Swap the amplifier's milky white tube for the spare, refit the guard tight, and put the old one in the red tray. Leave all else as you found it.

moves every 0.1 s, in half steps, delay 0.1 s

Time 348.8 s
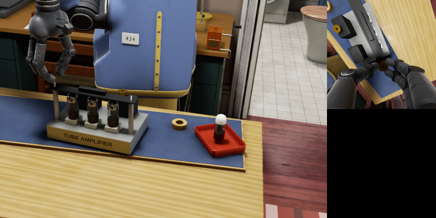C529 R431624530500600500432500427015t500481676i515519678m485518678e353522608

hold
hold
R504502502
R505504503
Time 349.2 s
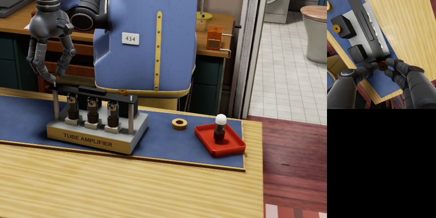C529 R431624530500600500432500427015t500481676i515519678m485518677e353522608

R505508503
R504510502
R501512503
R501512503
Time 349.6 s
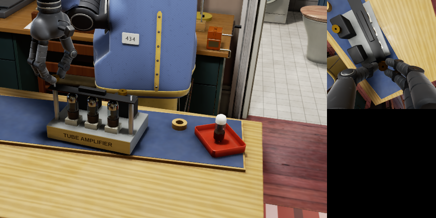C529 R431626530500600500432500427015t500481676i515519678m485518677e352523607

R503512504
R504512502
R504512502
hold
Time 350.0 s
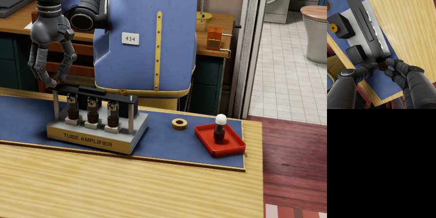C529 R431628530500600500432500427015t500481676i515519678m485518677e352524606

R504506502t500510496i500492497m500494498
Rt500511496i500491497m500493498
Rt500513495i500490496m500492497
hold
R502504501500524500500
R502502501500564500500i500490497
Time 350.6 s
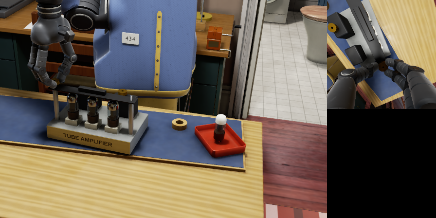C529 R431629530500600500430500428014t500482676i515519677m485517677e352524606

R500502500502590501500
R500502500502598501500
R500502500500598500500
R500502500500598500500e487516491
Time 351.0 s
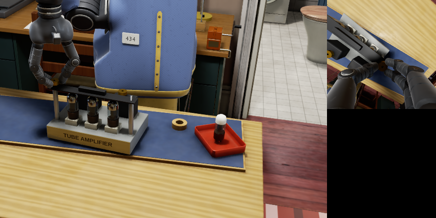C529 R431629530500600500400500494014t500481676i515518677m485517677e349528602

R500502500500598500500
R500502500500598500500e493512492
R499502502500600500500
R499502502502600501500e492512494
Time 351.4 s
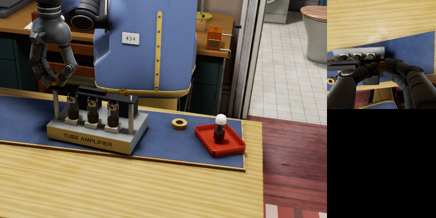C529 R431629529500600500416501554014t500481676i515518677m485517677e347531601

R497502501502598501500
R498502504502598501500e494510495
R498502504500598500500
R498502504500598500500e491512496
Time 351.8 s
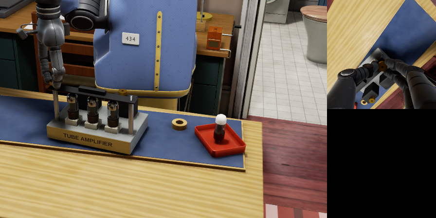C529 R431629529500600500474500596014t500481676i515518677m485517677e346534599

R498502504502598501500
R497502505502598501500e494510495
R497502505502596501500
R499502506502596501500e499500502
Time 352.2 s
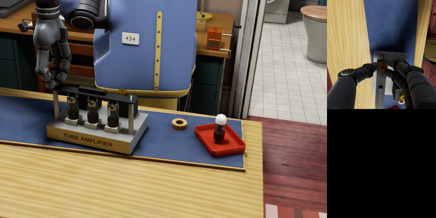C529 R430629529500600500551500586014t500481676i515518677m485517677e344536597

R499502506502596501500e501494507
R499502506500596500500
R499502506500596500500e496506500
R501502507502594501500e507482513
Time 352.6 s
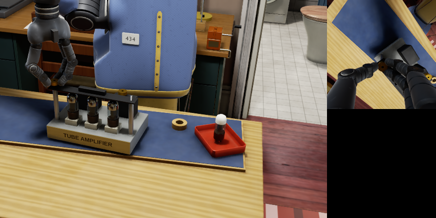C529 R430629529500600499592500540014t500481676i515518677m485517677e344536598

R503502508502592501500e509480513
R503502508502594501500
R502502505500596500500e493510496
R504502506500598500500
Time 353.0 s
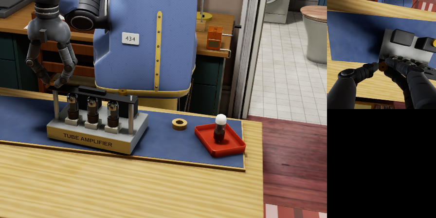C529 R430629530500600500593500463014t500482676i515519678m485518677e345535599

R504502506500598500500e494510495
R504502504502594501500e499500502
R504502504502592501500e509482513
R504502504500592500500t500506498i500495499m500496499e505486512
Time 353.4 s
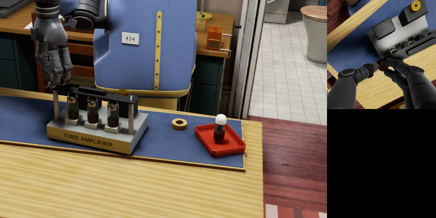C529 R430629530500600500554500416014t500482676i515519678m485518677e345534599

R505500503500594500500t500501500i500500501m500500501
R504500502500580500500t500498500i500501500m500501500e495508497
R504500502500544500500t500497500i500503500m500502500
R503500504500514500500t500497499i500504499m500504499
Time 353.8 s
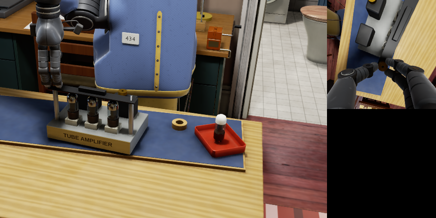C529 R431629530500600500496500400017t500480676i515520678m485519677e345535599

Rt500497500i500504500m500504500
R502502501i500503500m500504500
R502500501500484500500t500497500m500502500
R502498501500448500500e501492507
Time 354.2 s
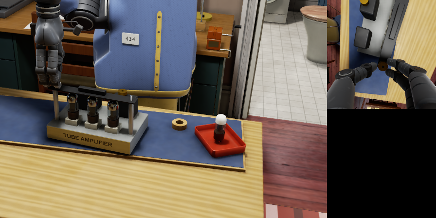C529 R431629530500600500498500400025t500476676i515524678m485523677e345535599

R501498503500418500500t500498500i500501500m500501501e508480515
R501498503497404501500e512472521
R502500501498402499500m500501501e511478519
R500500500500404500500
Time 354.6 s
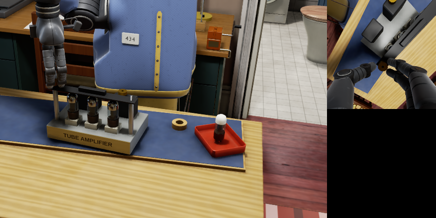C529 R430628530500600500552500415027t500475676i515525678m485524678e347530602

R500502500500404500500e506488510
R500500500498404499500
R502500501498402499500t500499500e508486511
R502500501499402502500
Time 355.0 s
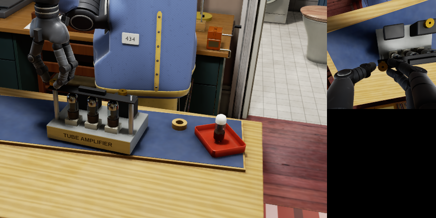C529 R430628530501600500596499471028t500475676i515525678m485524678e349528604

R504500500499404502500e511484510
R504500500498404499500
R502500501498404499500e507486513
R500502500500404500500
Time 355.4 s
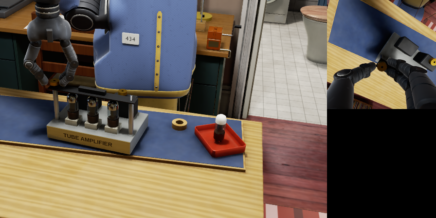C529 R430628529500600500587500550029t500474676i515525678m485524678e351525606

R504500500500404500500e513482509
R504502500498404499500
R505500503497404501500e511484514
R504500502497404501500
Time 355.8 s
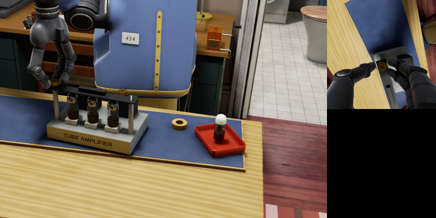C529 R430628529501600500541500591029t500474676i515525678m485524678e354521607

R504500502500402500500e515482514
R504500502500402500500
R505500503498404499500e513482513
R505500503498404499500
